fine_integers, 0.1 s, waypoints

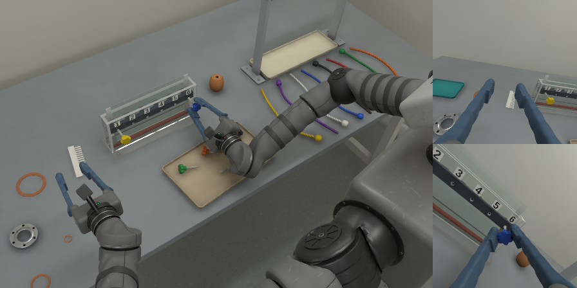R 682 -44 96, 99 -14 0, -9 -62 78, 22. L 628 394 204, 97 -15 -17, -15 -99 0, 42. Camera -41 622 1118, 44 -46 -77, -69 -72 5
68201,-4418,9602,17031,6726,15858,2187,62768,39430,20433,23313,-1734,19536,4228

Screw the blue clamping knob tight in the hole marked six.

68106,-4508,9511,21544,-1749,21539,2042,62796,39380,20450,23320,-1731,19536,4228
